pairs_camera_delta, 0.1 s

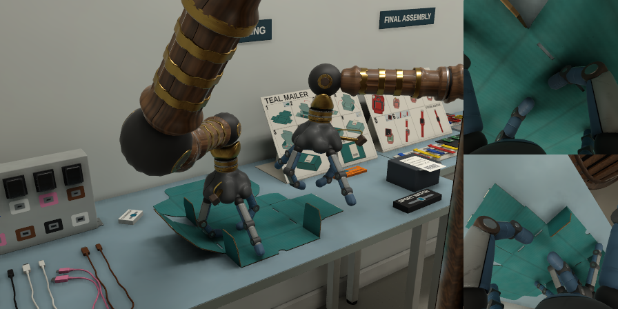R 208 87 1173, -8 96 27, -86 7 -50, 40, tips 0 -30 163, 146 0 158, 0 30 163, -146 0 157. L -5 205 1169, 5 95 32, -87 20 -46, 41, tips 0 31 163, 146 0 158, 0 -30 163, -146 0 157. Base. Camera 590, -4 -94 -34

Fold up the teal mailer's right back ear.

R: position x=-15 y=-13 z=+49 rotation rx=+1.3 ry=+0.5 rz=-1.5 grip=+1 thumb thumb_x=+0 thumb_y=+0 thumb_z=+1 index index_x=+0 index_y=+0 index_z=+0 middle middle_x=-1 middle_y=+1 middle_z=+1 ring ring_x=+0 ring_y=+0 ring_z=+0 | L: position x=-1 y=+10 z=+1 rotation rx=-0.4 ry=-0.1 rz=-0.2 grip=+17 thumb thumb_x=+0 thumb_y=+8 thumb_z=+6 index index_x=+1 index_y=+0 index_z=-1 middle middle_x=-1 middle_y=-9 middle_z=+7 ring ring_x=+0 ring_y=+0 ring_z=+0 | base forward=+0 left=+0 turn_left=+0.0
